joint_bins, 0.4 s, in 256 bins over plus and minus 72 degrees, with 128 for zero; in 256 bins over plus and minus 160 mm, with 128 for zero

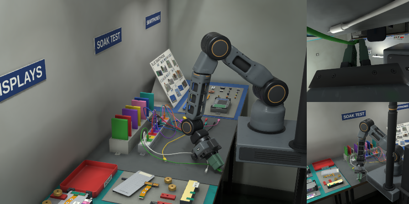R joints -24 45 127 56 56 3, 245 223 40, -62 48 -62, -56 -83 -8, 10. Torso joints 576. Base. Camera 199 1641 802, 20 -92 -34, -98 -21 0

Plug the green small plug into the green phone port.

134 110 118 99 132 113 0 128 128 128 128
